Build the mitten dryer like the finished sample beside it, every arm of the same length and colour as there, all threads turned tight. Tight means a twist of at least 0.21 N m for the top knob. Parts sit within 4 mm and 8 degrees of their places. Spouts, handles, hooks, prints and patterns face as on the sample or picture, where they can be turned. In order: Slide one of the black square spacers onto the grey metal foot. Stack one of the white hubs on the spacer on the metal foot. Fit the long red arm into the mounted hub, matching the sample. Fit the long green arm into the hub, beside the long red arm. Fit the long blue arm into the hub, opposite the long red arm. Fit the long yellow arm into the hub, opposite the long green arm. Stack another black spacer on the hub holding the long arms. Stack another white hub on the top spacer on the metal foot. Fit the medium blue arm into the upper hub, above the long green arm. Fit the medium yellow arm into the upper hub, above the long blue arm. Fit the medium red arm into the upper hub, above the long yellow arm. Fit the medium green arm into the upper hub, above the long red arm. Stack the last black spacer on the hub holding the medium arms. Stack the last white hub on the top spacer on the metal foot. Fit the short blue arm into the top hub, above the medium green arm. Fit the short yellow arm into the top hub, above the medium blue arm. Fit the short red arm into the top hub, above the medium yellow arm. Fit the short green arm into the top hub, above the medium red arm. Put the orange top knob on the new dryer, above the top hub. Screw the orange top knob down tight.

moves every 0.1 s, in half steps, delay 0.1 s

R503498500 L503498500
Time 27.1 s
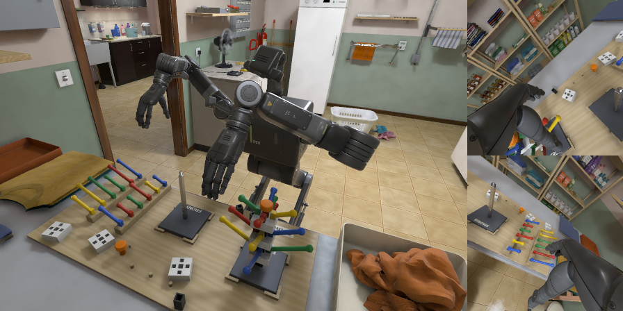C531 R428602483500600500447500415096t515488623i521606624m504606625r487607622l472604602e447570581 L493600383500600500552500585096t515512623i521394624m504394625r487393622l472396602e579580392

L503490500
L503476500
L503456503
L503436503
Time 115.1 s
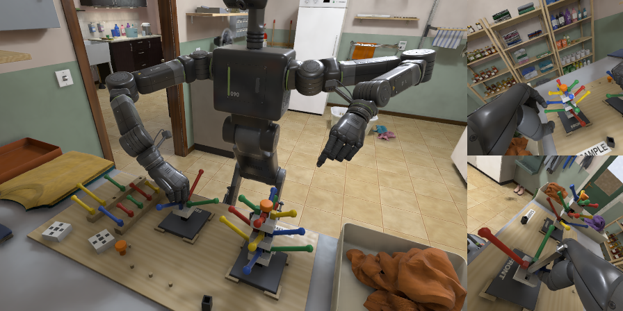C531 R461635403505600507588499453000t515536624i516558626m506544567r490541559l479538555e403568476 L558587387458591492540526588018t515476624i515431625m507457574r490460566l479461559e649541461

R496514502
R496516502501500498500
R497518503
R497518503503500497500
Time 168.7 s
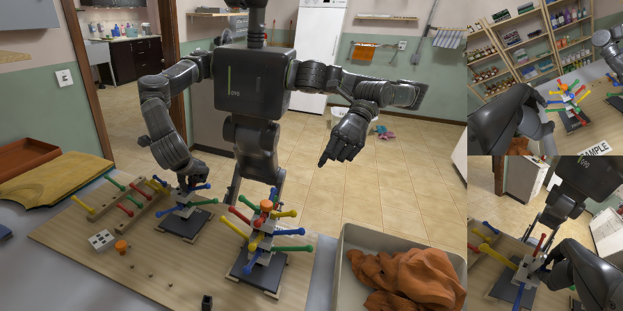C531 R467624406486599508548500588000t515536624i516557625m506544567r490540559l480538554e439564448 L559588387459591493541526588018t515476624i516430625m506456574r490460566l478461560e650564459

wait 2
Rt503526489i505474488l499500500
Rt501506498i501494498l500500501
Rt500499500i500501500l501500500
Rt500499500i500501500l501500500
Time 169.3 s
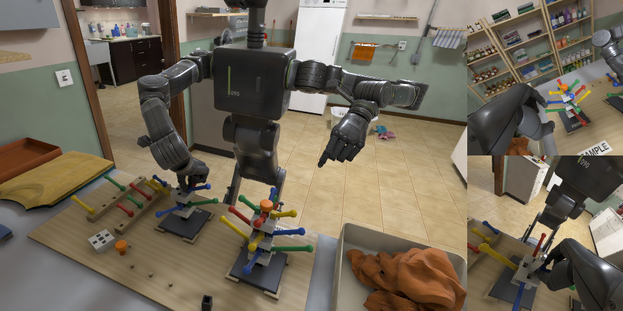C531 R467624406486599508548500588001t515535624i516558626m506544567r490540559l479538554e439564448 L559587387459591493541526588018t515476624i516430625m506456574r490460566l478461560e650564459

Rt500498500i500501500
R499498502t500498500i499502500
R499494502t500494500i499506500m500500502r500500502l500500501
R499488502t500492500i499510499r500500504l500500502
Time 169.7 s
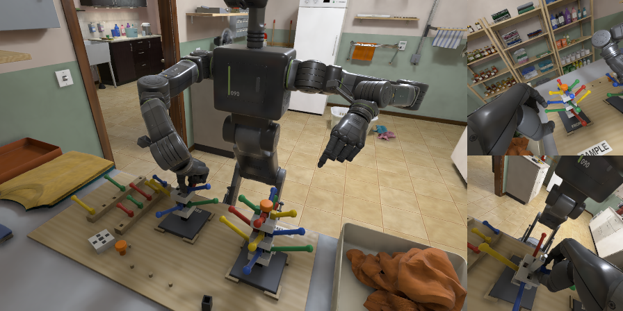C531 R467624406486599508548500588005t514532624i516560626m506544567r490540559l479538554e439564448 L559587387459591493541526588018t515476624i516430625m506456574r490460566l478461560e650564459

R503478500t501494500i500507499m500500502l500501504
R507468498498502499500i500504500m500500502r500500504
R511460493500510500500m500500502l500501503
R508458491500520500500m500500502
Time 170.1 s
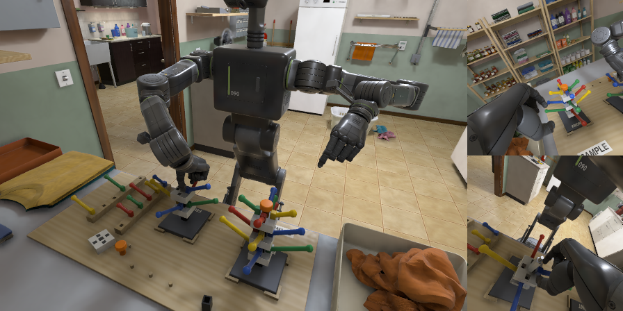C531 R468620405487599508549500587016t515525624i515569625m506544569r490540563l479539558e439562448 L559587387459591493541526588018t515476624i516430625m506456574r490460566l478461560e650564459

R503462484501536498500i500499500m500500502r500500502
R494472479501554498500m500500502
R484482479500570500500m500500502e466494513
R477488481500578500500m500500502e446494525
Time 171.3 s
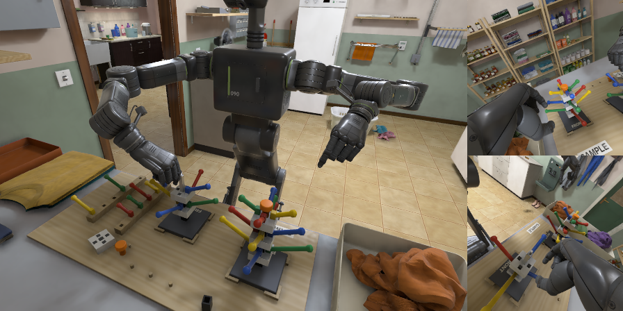C531 R452613399506599515595500468016t515525624i515569626m506543574r491540566l479539559e407561470 L559587387459591493541526588018t515476624i516430625m506456574r490460566l478461560e650564459

R388542522501578498500
R388544522500578500500
R390544523500578500500e463496586
R390544523500578500500e472492575
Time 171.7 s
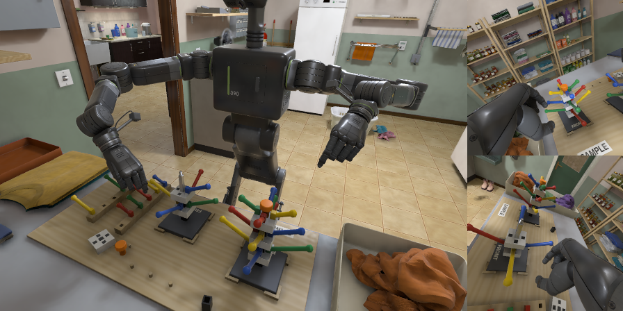C531 R430622403514599510562500422016t515525624i515569626m506543574r491540566l479539559e394562490 L559587387459591493541526588018t515476624i516430625m506456574r490460566l478461560e650564459

R388544522501578498500e479490566
R388544522501578498500e485490553
R388544522500578500500e489488538
R394542521500576500500
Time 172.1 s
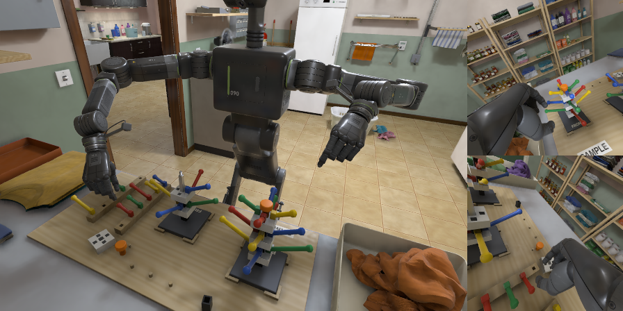C531 R407632407518598502511500401016t515525624i515569626m506543574r491540566l479539559e390560503 L559587387459591493541526588018t515476624i516430625m506456574r490460566l478461560e650564459

R405544518500570500500
R422546513500558500500
R444546511500540500500
R466540506502524501500
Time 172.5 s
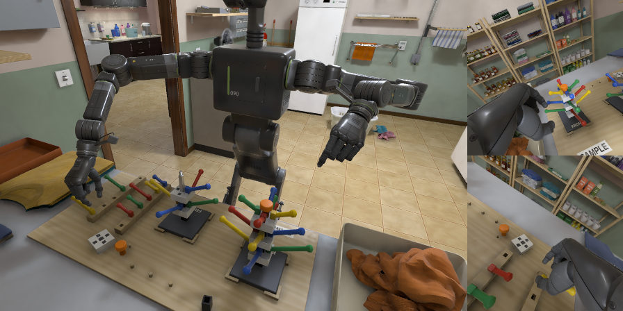C531 R388641410518598493463500407016t515525624i515569626m506543574r491540566l479539559e389560507 L559587387459591493541526588018t515476624i516430625m506456574r490460566l478461560e650564459

R486530501502512501500
R496518499
hold
hold
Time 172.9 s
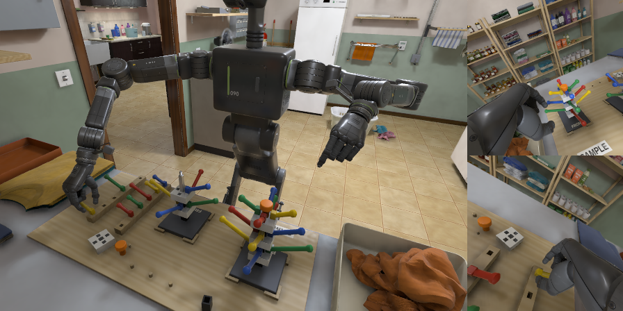C531 R383648411517598492453501412016t515525624i515569626m506543574r491540566l479539559e389563506 L559587387459591493541526588018t515476624i516430625m506456574r490460566l478461560e650564459

R500500500
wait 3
R500502503t500501501i500497500
R500506503t500504501i500494500
R500512503t500504500
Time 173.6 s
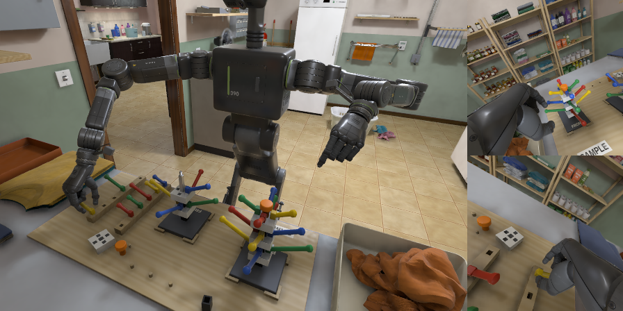C531 R383648411516598492453501412016t515525624i515568626m506543574r491540566l479539559e389563505 L559587387459591493541526588018t515476624i516430625m506456574r490460566l478461560e650564459

R500516503t500506500i500494500
R500514503t500506500i501494500
R499508502501502498500i501494500
Rt500505500i501494500
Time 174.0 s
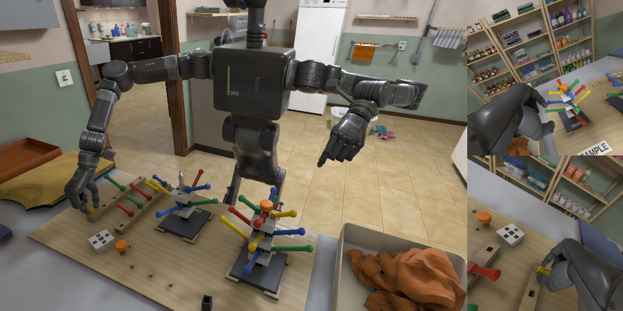C531 R383651412516598492453501412006t515531625i515561626m506543574r491540566l479539559e390565505 L559587387459591493541526588018t515476624i516430625m506456574r490460566l478461560e650564459

Rt500502499i500498499
R502500501t501515495i502484494m500500499r499500499l500500499
Rt503529487i506471485m500500497r500500497l500500498
Rt505539479i508462477l501500497
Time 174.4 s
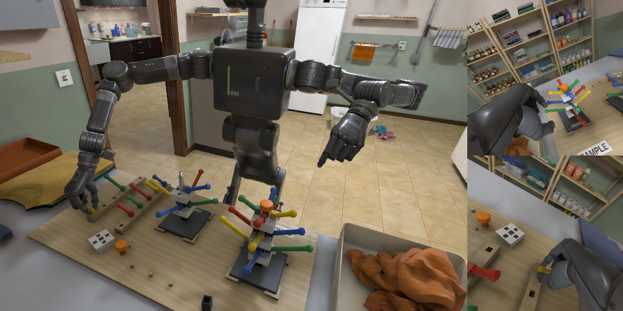C531 R383652412517598493452502412002t515533624i516558626m506543574r490540566l479539559e390565505 L559587387459591493541526588018t515476624i516430625m506456574r490460566l478461560e650564459

Rt505537480m500500497r500500497
Rm500500497r500500497l501501497
Rt505536481m500500497
Rm500500497r500500497l500500498
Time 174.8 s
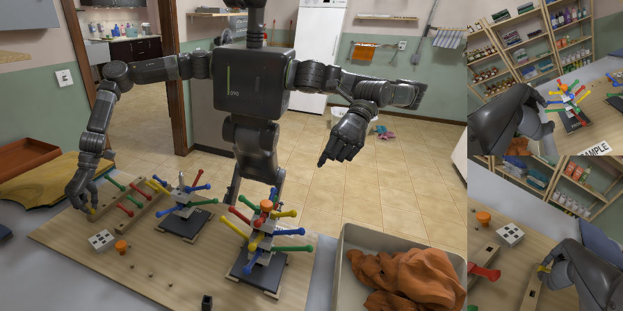C531 R384652412517598493452502412000t515536624i516558625m507544570r490540562l479539556e390565505 L559587387459591493541526588018t515476624i516430625m506456574r490460566l478461560e650564459

Rl501498499
hold
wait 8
R499494502
R499488502
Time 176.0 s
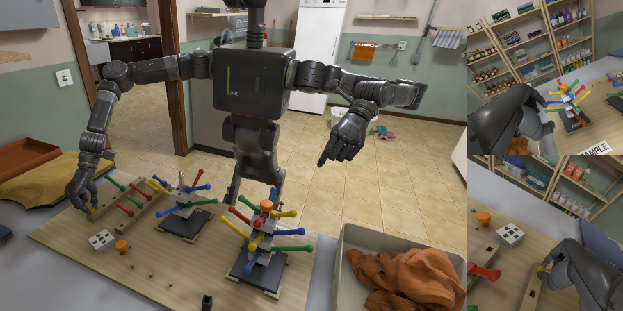C531 R384652412517598492452501412000t515536624i516558625m507544568r491540559l480538554e390565505 L559587387459591493541526588018t515476624i516430625m506456574r490460566l478461560e650564459

R500474500e497484503
R502464501500498500500e496478505
R511456499500494500500
R525452498500490500500
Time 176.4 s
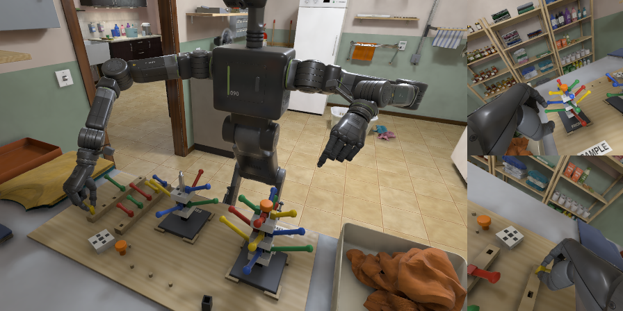C531 R384648412517598493452501412000t515536624i516558625m507544567r491540559l480538554e389562506 L559587387459591493541526588018t515476624i516430625m506456574r490460566l478461560e650564459

R548450493499482502500
R566450489500472503500
R585452485502464501500
R599454483502458501500e503478484
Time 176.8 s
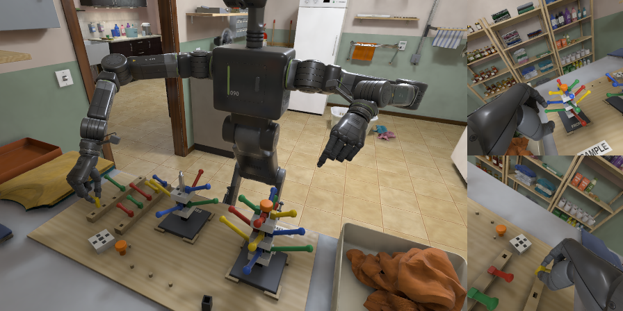C531 R392638411516598494464501407000t515536624i516558625m507544567r491540559l480538554e389558508 L559587387459591493541526588018t515476624i516430625m506456574r490460566l478461560e650564459

R605454483500456503500e505476475
R606454484499456502500e506478471
R606454484500456500500
R604454484500458500500
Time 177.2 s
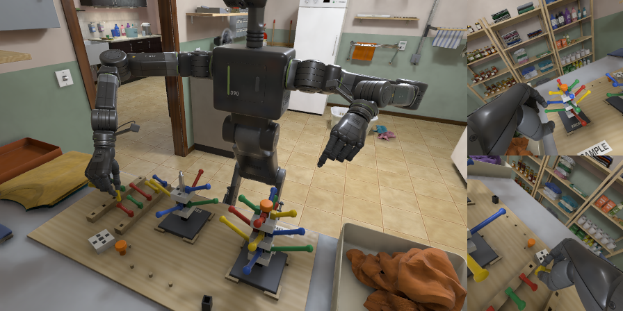C531 R413629407516599499493500400000t515536624i516558625m507544567r491540559l480538554e389554503 L559587387459591493541526588018t515476624i516430625m506456574r490460566l478461560e650564459

R605452483499456502500
R602456483499456502500e516484456
R599458483499456502500e520488447
R595460482500452500500e522492448
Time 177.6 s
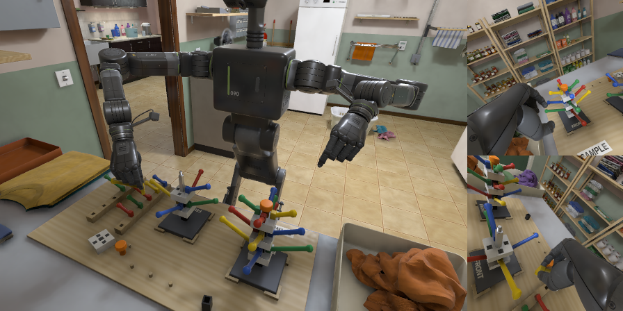C531 R435619404514599504524500403000t515536624i516558625m507544567r491540559l480538554e392551495 L559587387459591493541526588018t515476624i516430625m506456574r490460566l478461560e650564459

R581470487500446500500
R565478487500438500500
R550488490498432499500
R538498492498432499500
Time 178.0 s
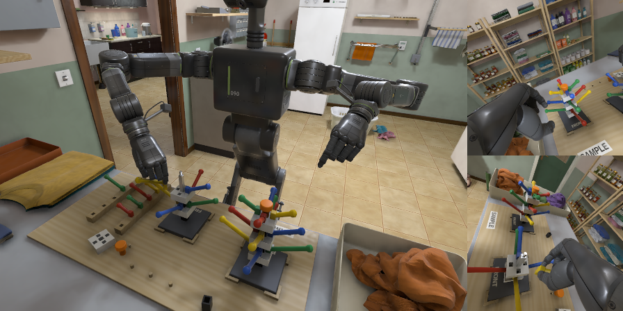C531 R452613401511599509559501419000t515536624i516558625m507544567r491540559l480538554e397552484 L559587387459591493541526588018t515476624i516430625m506456574r490460566l478461560e650564459

R527508499498444499500
R522514505500458500500
R514518511500474500500e511510486
R510518516
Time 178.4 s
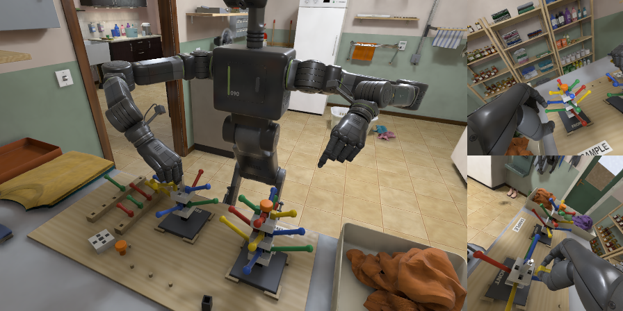C531 R459614400507599512586500448000t515536624i516558625m507544567r491540559l480538554e403558475 L559588387459591493541526588018t515476624i516430625m506456574r490460566l478461560e650564459

R504516514
R501512508500500500500
R499504504
hold
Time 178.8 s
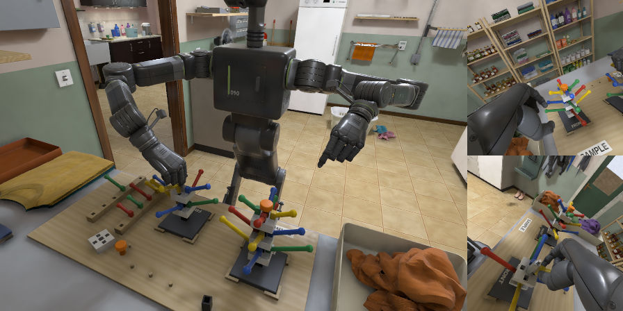C531 R460618403507599512588500453000t515536624i516558625m507544567r491540559l480538554e403560475 L559588387459591493541526588018t515476624i516430625m506456574r490460566l478461560e650564459

hold
R500500503
R500502503500504500500
R499506502
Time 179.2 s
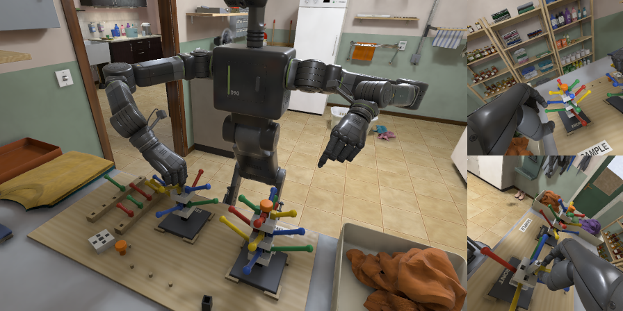C531 R461618403507599512588500453000t515536624i516558625m507544567r491540559l480538554e403560475 L559588387459591493541526588018t515476624i516430625m506456574r490460566l478461560e650564459

R499506502
R499508502500502500500
R499508502
R499510502
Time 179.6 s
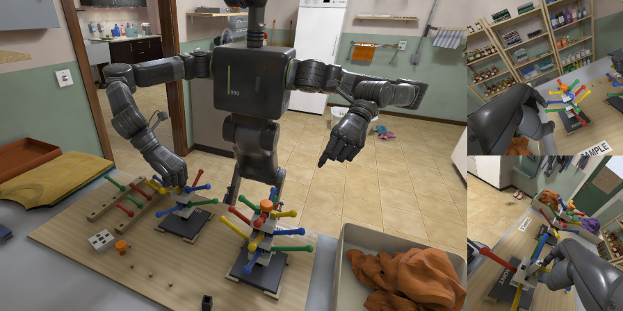C531 R461619403507599512587500451000t515536624i516558625m507544567r491540559l480538554e403560475 L559587387459591493541526588018t515476624i516430625m506456574r490460566l478461560e650564459

R497512503
R497512503
R497514503
R499516502
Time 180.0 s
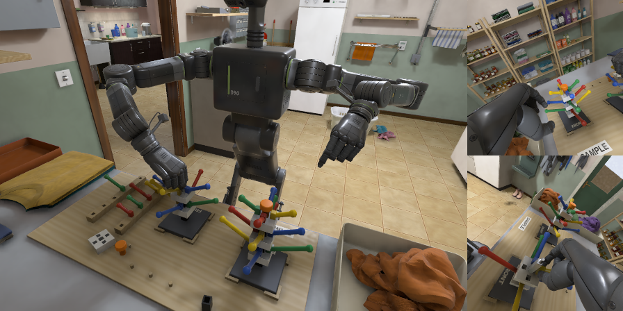C531 R461621403507599512587500451000t515536624i516558625m507544567r491540559l480538554e403561475 L559587387459591493541526588018t515476624i516430625m506456574r490460566l478461560e650564459

R499518502500498500500
R497518503
R497518503
R497518503500500497500
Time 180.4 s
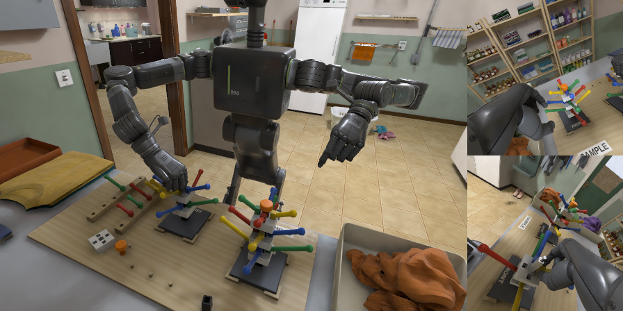C531 R461623403507599512587500451000t515536624i516558625m507544567r491540559l480538554e403563475 L559587387459591493541526588018t515476624i516430625m506456574r490460566l478461560e650564459

R497518503
R499520504
R497500500500500500500
R499498502
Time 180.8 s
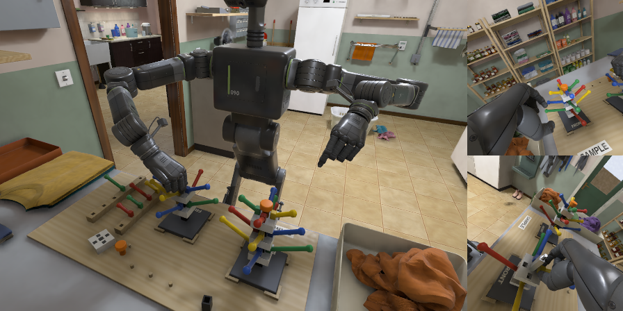C531 R460624402508599511587498451000t515536624i516558625m507544567r491540559l480538554e403564475 L559587387459591493541526588018t515476624i516430625m506456574r490460566l478461560e650564459

hold
hold
hold
hold
R500500503t505534482i507464479l500500501
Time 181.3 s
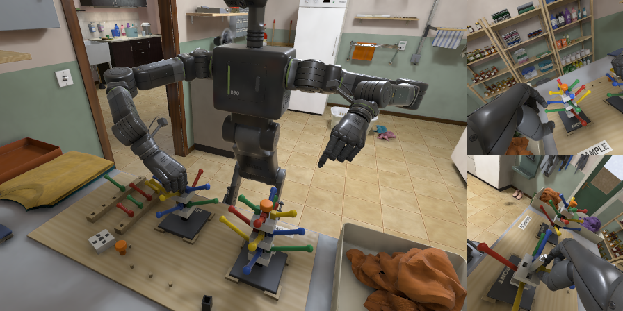C531 R460624402508599512587499451000t515536624i516558625m507544567r491540559l480538554e403564476 L559587387459591493541526588018t515476624i516430625m506456574r490460566l478461560e650564459

R499500504500498500500t502518493i503481492l500500501
Rt501500500i500501500l500500499
Rt500499500l500500499
Rt500499500i500501500
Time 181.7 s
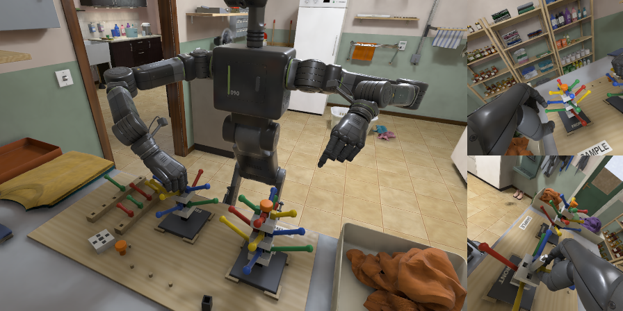C531 R460624403508599512588499452001t515535624i516559626m507544567r491540559l479538554e403564476 L559587387459591493541526588018t515476624i516430625m506456574r490460566l478461560e650564459

Rt500498500i500501500
R499498502t500497500i500503500l501500500
R499494502t500491500i499509499m500500502r500500502l500500503
R500490500t500492500r500500504
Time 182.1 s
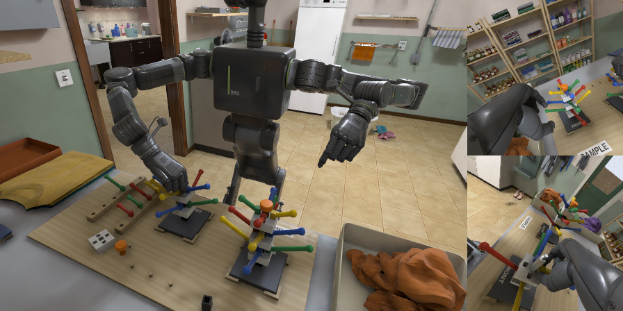C531 R460624403508599512588499452005t515532624i516561626m507544567r491540559l479538554e403564476 L559587387459591493541526588018t515476624i516430625m506456574r490460566l478461560e650564459

R497480497t500495500i499505500m500500502
R495470493500502500500m500500502l501500502
R487462494500508500500m500500502r500500502
R478460498500516500500m500500502r500500502l500500501
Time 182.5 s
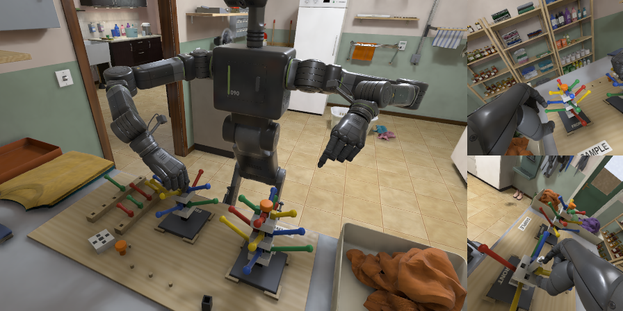C531 R460621402508599512587499451016t515525624i515569625m507543570r491540563l479538557e403562475 L559587387459591493541526588018t515476624i516430625m506456574r490460566l478461560e650564459

R464468506500530500500m500500502l500501501
R450476516501546498500m500500502r499500502e466468550
R439488530501562498500m500500502l500501501
R431496539501572498500m499500502
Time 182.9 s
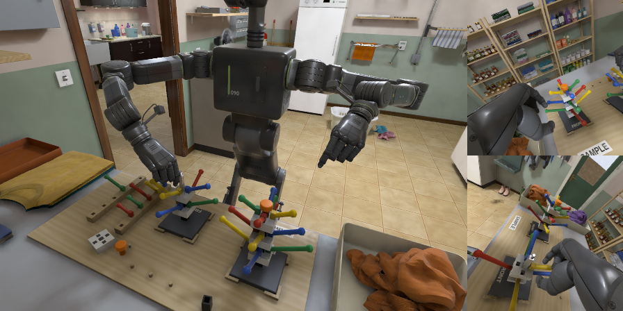C531 R454614402510599510576499435016t515525624i515568626m507543572r490540565l479538558e398557482 L559588387459591493541526588018t515476624i516430625m506456574r490460566l478461560e650564459

R430500544501578498500l500500501
R430500544501578498500
R436504543501576498500
R439514543503574497500
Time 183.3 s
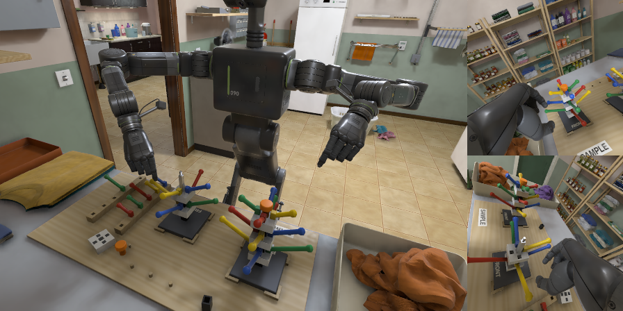C531 R440614410515599504533499405016t515525624i515568626m506543574r490540566l479539559e391551499 L559587387459591493541526588018t515476624i516430625m506456574r490460566l478461560e650564459

R449534546503568497500
R459556547501560498500e490522544
R472576547500552500500
R483588546500546500500
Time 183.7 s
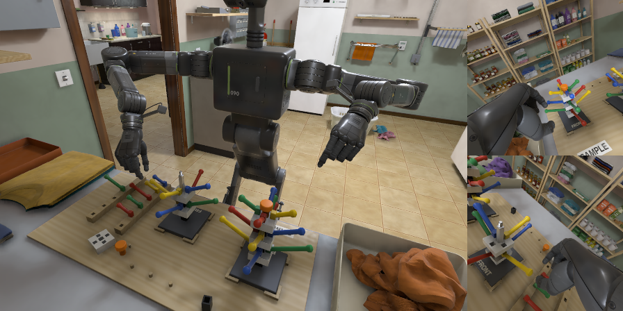C531 R429621419517599498485500401016t515525624i515568626m506543574r490540566l479539559e388553512 L559587387459591493541526588018t515476624i516430625m506456574r490460566l478461560e650564459

R488592542501538498500
R490586534498530499500
R494572523500520500500
R496554515500512500500
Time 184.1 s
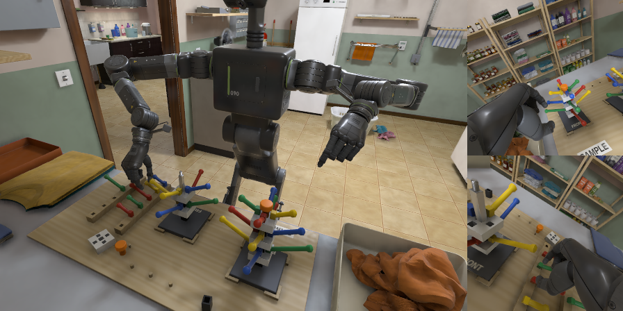C531 R427639428516598493459500409016t515525624i515568626m506543574r490540566l479539559e388563515 L559587387459591493541526588018t515476624i516430625m506456574r490460566l478461560e650564459

R497534503500506500500e503512490
R497520500
R501508498
R500504500
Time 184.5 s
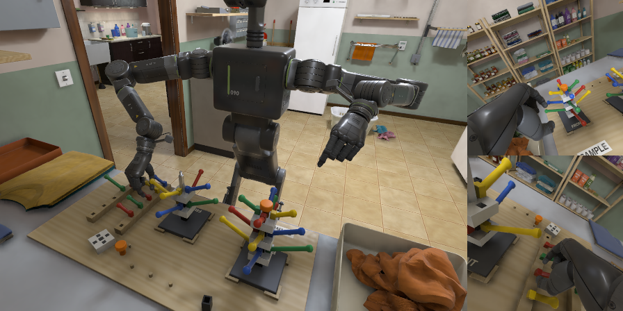C531 R426647430516598492453500412016t515525624i515568626m506543574r490540566l479539559e388566514 L559587387459591493541526588018t515476624i516430625m506456574r490460566l478461560e650564459

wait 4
R498498499
hold
hold
R498500499
hold
hold
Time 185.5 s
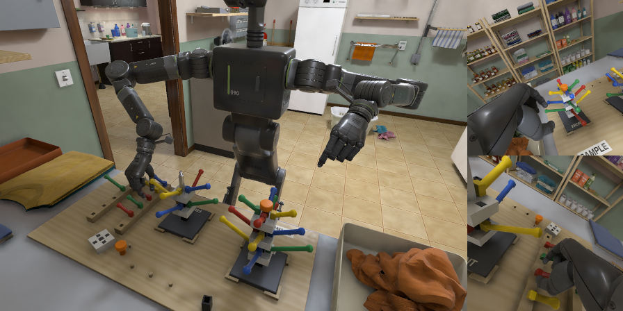C531 R426647429516598492453500411016t515525624i515568626m506543574r490540566l479539559e388567514 L559587387459591493541526588018t515476624i516430625m506456574r490460566l478461560e650564459

R499504502t500504500i500494500
R499508502
R499514502501502498500i500494500
R499518502t500503501i501494500
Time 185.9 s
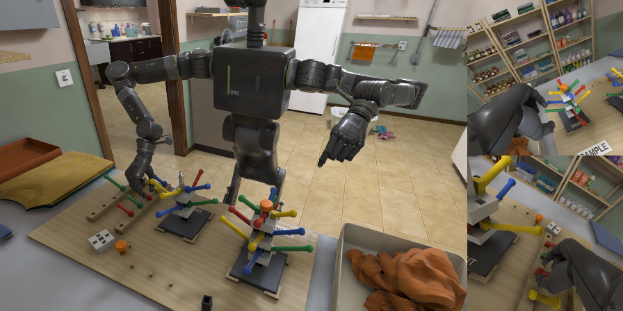C531 R426649430516598492453500412010t515528624i515564626m506543574r490540566l479539559e388567514 L559587387459591493541526588018t515476624i516430625m506456574r490460566l478461560e650564459

R499518502t500503501i501494500
R499512502t500504500i501494500
R500506500502502501500t500506500i500494500
R500502500t500506499i500499499
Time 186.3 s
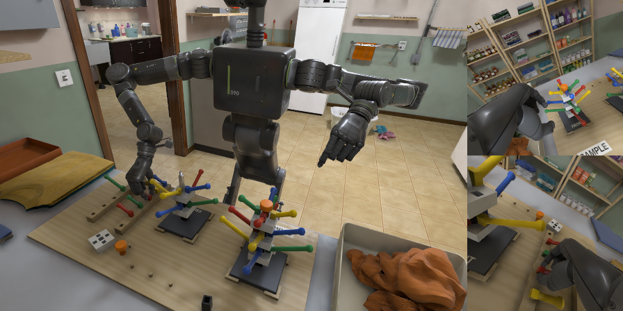C531 R426652430516598492453501412004t515531625i516558626m506543574r490540566l479539559e389569513 L559587387459591493541526588018t515476624i516430625m506456574r490460566l478461560e650564459

Rt500508497i501490496
Rt503522491i505475488m501500497r500501498l500501498
Rt505535483i508463479r500500497l501500497
Rt505538481i508462477l501501497
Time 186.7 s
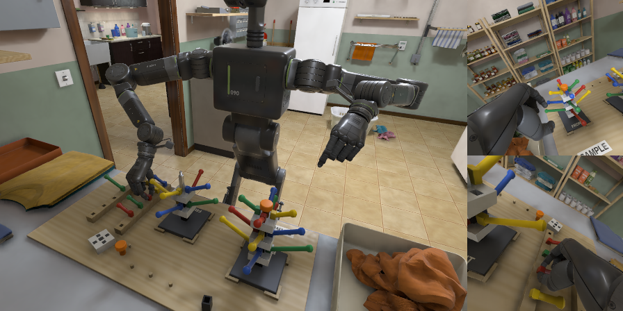C531 R426652430516599493452501412001t515534624i516557625m506543573r490540565l478539558e389569513 L559587387459591493541526588018t515476624i516430625m506456574r490460566l478461560e650564459

Rm500500497r500500497l501501497
Rm500500497r500500497
Rm500500497l500500498
Rm500500497r500500497l500500498
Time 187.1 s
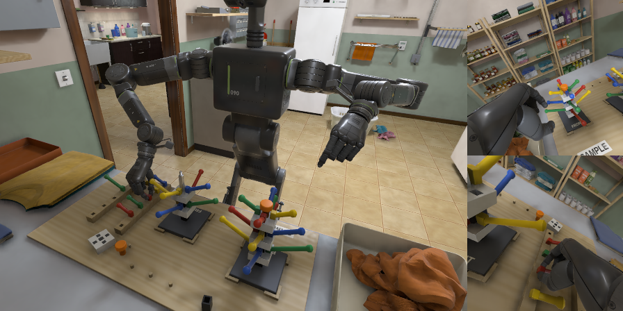C531 R426652430516599493452501412000t515535624i516557625m507543569r490540561l479540555e389569513 L559587387459591493541526588018t515476624i516430625m506456574r490460566l478461560e650564459

hold
R500500503m500500497r500501497l500501498
hold
Rm500500497r500501498l500501498
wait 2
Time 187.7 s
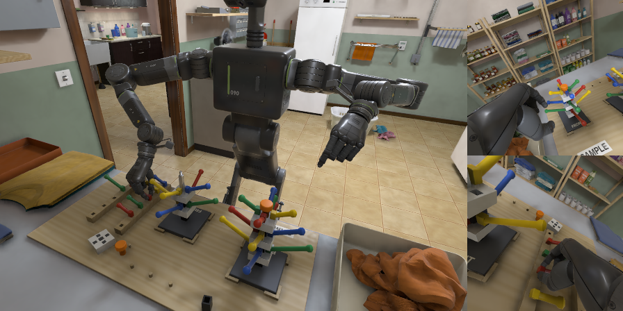C531 R426652430516599493452501412000t515535624i516557625m507544564r490541557l478541552e389569513 L559587387459591493541526588018t515476624i516430625m506456574r490460566l478461560e650564459

Rm500501499r500501499l502497503
hold
hold
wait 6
R500494503 Le498512496
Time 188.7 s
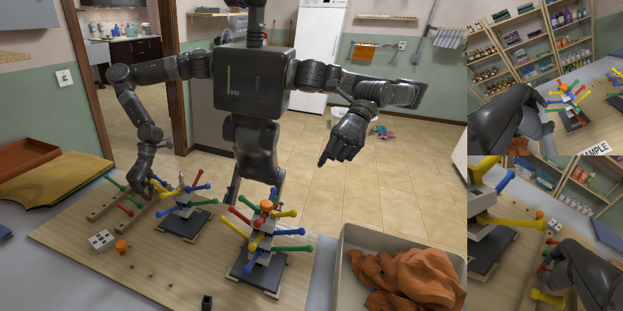C531 R426652430516599493452501412001t515535624i516557625m507545563r490542557l479538554e389569513 L559587387459591493541526588018t515476624i516430625m506456574r490460566l478461560e650564459

R500486503
R500474503
R502460501
R504448501
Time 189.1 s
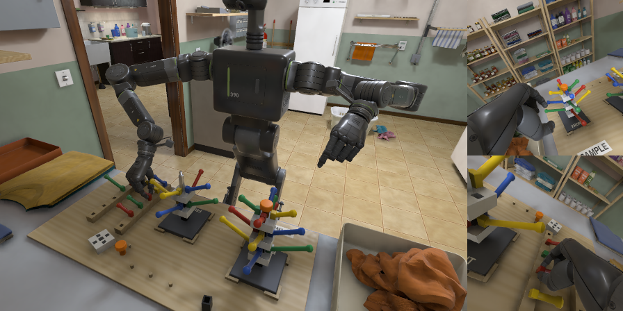C531 R426650430516599493452501412001t515535624i516557625m507545563r490542557l479538554e388569514 L559587387459591493541526588018t515476624i516430625m506456574r490460566l478461560e650565459

R512434502
R519418502e495466509
R529408503e496460502
R540402499500498500500e500460487
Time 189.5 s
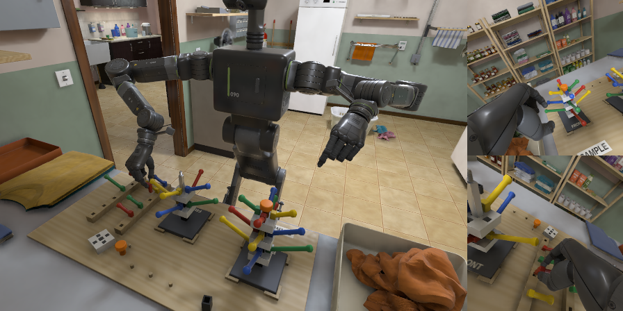C531 R429637431516598493452501412001t514535624i516556625m507545563r490542557l479538554e388564516 L559587387459591493541526588018t515476624i516430625m506456574r490460566l478461560e650565459

R548404493502498501500e500464474
R553420476e507466444
R558440457500500503500
R565464437500498503500
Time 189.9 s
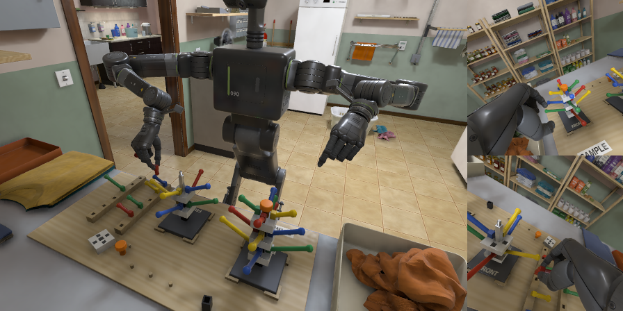C531 R438618429515599493452501412001t514535624i516556625m507545563r490542557l479538554e388556511 L559587387459591492541526587018t515476624i516430625m506456574r490460566l478461560e650565459

R568480424500498503500
R560500430
R551510444
R535516464e530504445
